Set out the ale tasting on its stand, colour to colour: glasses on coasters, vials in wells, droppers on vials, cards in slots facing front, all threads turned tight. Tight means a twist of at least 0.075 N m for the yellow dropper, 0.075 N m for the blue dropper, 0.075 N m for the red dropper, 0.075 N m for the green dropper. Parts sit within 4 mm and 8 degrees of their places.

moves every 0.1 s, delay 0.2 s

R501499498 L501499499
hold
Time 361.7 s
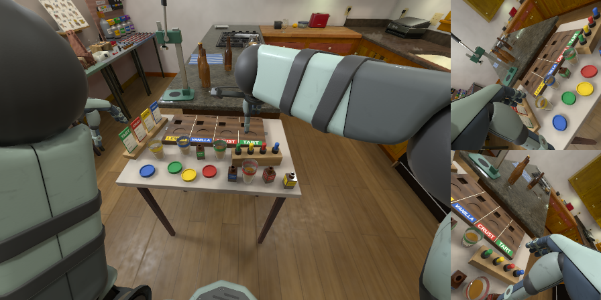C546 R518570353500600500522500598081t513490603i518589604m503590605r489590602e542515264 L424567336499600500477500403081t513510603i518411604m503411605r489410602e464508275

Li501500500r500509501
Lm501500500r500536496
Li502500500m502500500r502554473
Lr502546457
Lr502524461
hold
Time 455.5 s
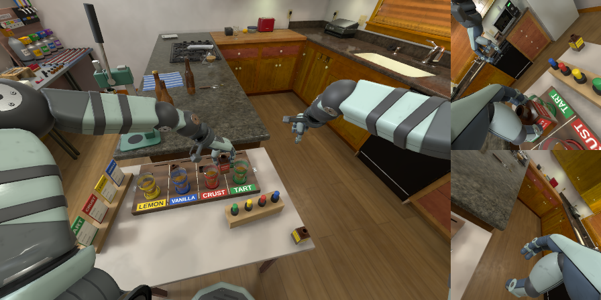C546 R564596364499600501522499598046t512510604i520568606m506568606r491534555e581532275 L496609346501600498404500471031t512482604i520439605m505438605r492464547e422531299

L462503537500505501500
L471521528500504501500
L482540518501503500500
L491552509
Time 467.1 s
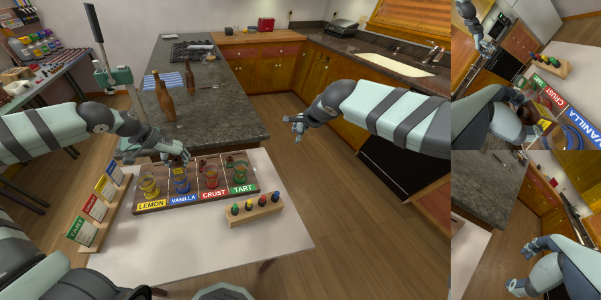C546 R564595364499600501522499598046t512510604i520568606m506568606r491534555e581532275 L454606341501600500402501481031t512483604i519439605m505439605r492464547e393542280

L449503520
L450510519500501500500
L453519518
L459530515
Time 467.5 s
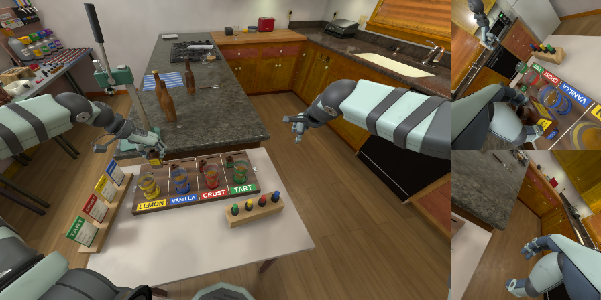C546 R565595364499600501522499598046t512510604i520568606m506568606r491534555e581532275 L432606350501600500402501482031t512483604i519439605m505439605r492464547e394542282

L467539512
L477547508501500501500
L487548504
L495541501
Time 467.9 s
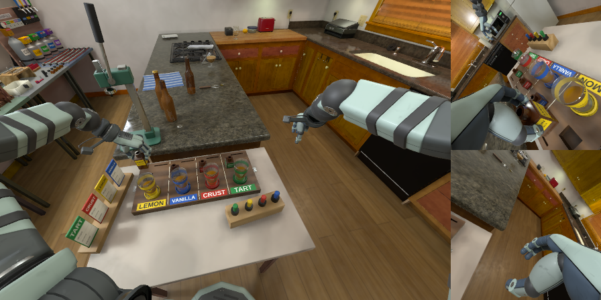C546 R565595364500600501522499598046t512510604i520568606m506568606r491534555e581532275 L416620356501600499401501483031t512483604i519439605m505439605r492464547e396549289

L499528499
L501515498
L501506498
hold
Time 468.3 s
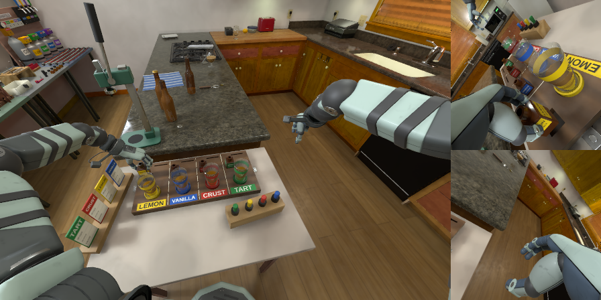C546 R565595364500600501522499598046t512510604i520568606m506568606r491534555e581532275 L413636357500600500401500483031t512483604i519439605m505439605r492464547e395556292

hold
L501498499
hold
hold
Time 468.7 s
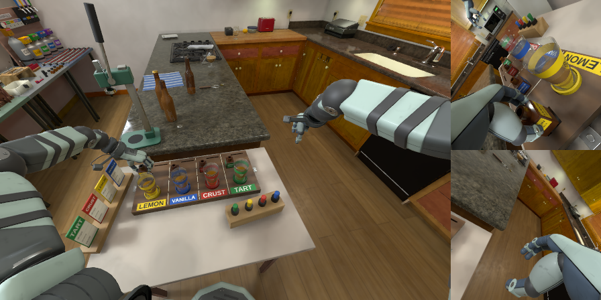C546 R565595364500600501522499598046t512510604i520568606m506568606r491534555e581532275 L413637357500600500401500483031t512483604i519439605m505439605r492464547e395556292

hold
L502498498
L503498497
hold
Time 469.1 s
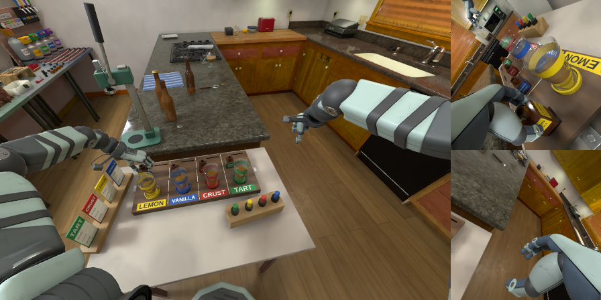C546 R565595364500600501522499598046t512510604i520568606m506568606r491534555e581532275 L413637357500600500401500483031t512483604i519439605m505439605r492464547e395556292

Lt501479495
hold
hold
L501500499499501500500
